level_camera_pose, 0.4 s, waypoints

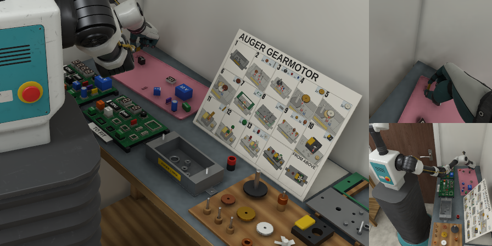R -92 993 1817, -22 95 22, 71 0 71, 6, tips 15 32 124, 15 63 125, 6 43 70, -10 41 62, -21 39 56. Base. Camera 1039, 4 58 81, 100 -6 0
R477748704478595522571500571006t500500500i500500500m500500500r500500500l500500500 B500500500

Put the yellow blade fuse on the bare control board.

R475740688476595520565500576000t501505499i500497499
